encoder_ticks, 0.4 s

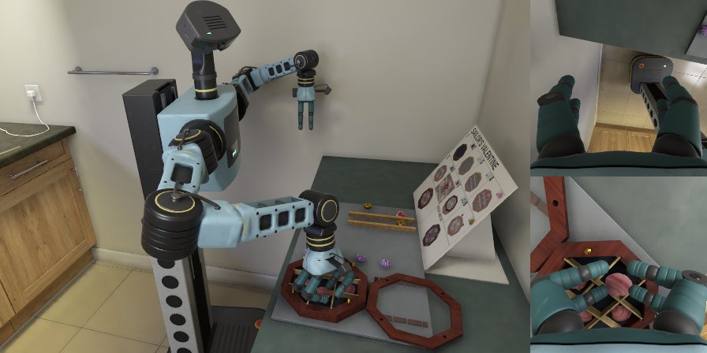R joints 100 87 -115 128 -111 79 11, 375 -369 44, 11 -17 -98, -84 -55 0, 18, tips 19 -18 107, 19 17 107, -19 20 109, -19 -21 109. L joints 115 94 -92 130 -76 109 -52, 322 359 221, 0 0 -100, 0 -100 0, 112, tips 19 66 131, 19 -66 131, -19 -66 131, -19 66 131. Torso joints 688. Base. Camera 330 -999 662, -11 89 -44, 99 11 -4
3180,3043,739,3507,784,2952,2171,18,19,-18,107,19,17,107,-19,20,109,-19,-21,109,3361,3122,998,3525,1179,3286,1452,112,19,66,131,19,-66,131,-19,-66,131,-19,66,131,688,0,0,2048

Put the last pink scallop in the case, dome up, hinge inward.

3162,3037,728,3501,766,2930,2179,18,19,-18,107,19,16,106,-19,16,106,-19,-16,107,3361,3123,998,3525,1179,3286,1452,112,19,66,131,19,-66,132,-19,-66,131,-19,66,131,688,0,0,2048
